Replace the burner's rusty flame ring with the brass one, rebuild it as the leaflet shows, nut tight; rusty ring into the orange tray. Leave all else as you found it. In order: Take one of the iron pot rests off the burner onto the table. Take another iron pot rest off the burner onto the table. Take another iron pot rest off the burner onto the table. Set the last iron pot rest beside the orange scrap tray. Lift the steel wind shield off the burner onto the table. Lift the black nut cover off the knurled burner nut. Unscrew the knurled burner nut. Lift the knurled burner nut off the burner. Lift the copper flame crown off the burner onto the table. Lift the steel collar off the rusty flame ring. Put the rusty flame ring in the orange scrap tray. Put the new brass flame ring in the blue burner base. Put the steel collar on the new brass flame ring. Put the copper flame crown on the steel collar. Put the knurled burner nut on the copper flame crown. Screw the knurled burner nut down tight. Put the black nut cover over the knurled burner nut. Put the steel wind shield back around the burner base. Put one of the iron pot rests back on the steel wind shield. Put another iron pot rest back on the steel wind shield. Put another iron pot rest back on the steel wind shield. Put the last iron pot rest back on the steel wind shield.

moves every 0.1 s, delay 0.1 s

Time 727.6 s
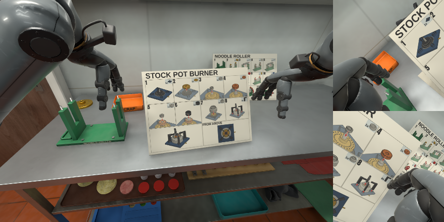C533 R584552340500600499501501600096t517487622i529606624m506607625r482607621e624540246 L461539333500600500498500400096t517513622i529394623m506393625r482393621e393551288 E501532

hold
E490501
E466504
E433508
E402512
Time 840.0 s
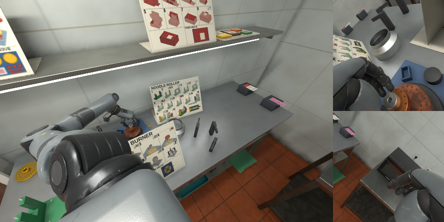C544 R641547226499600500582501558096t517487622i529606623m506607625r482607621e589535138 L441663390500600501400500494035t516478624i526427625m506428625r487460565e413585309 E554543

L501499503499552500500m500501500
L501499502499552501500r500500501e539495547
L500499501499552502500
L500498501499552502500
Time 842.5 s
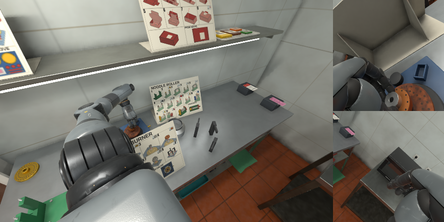C544 R641547226499600500582501558096t517487622i529606623m506607625r482607621e589535138 L442663390500600500417500556018t516470623i525434624m506438624r487459564e426584325 E554543

L498500498501448500500e460497458
L499500497501448500500t506469487r500500497
L499500497501448500500
L499500497500449500500r500500497e472488458
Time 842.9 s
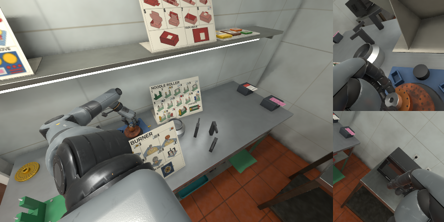C544 R641547226499600500582501558096t517487622i529606623m506607625r482607621e589535138 L441663390499600500401499490018t515470623i525434624m506438624r487459561e411582306 E554543

L500500496501455500500
L501501496501461500500
L502501497501466499500r500499498e490495478
L502500497501473499500
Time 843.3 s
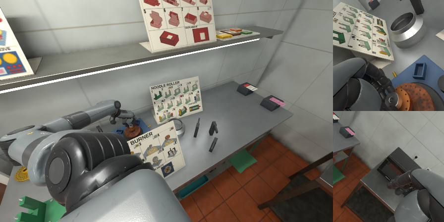C544 R641547226499600500582501558096t517487622i529606623m506607625r482607621e589535138 L441663390499600500428499431017t516470623i525434625m506438624r487459558e403577295 E554543

L503500497500481499500
L503500498500490500500r500499499
hold
hold
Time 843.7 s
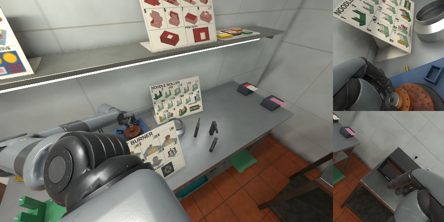C544 R641547226499600500582501558096t517487622i529606623m506607625r482607621e589535138 L441663389500600500447500415017t516470623i525434625m506438624r487458557e403579291 E554543

Lt506471488i499516495m500514494r500499500
L502499497500502500500t503485496i499508498m500507497
L501499497500503500500t500501500i500499500m500500501r500501500
L502499497500504500500m500499500r500501500
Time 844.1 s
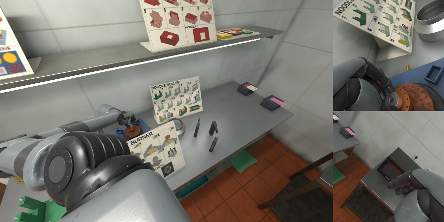C544 R641547226499600500582501558096t517487622i529606623m506607625r482607621e589535138 L441663389500600500446500416018t516470623i525433625m506438625r486457556e403578291 E554543

L502499497500506500500t500501500i500499500m500499500
L501500497499511500500t500501500i500498500m500498499e501499505
L500500498499517501500t500503500i500497500m500498499e504505506
L499500499499526501500t501507500i501493500m500493499r500501504
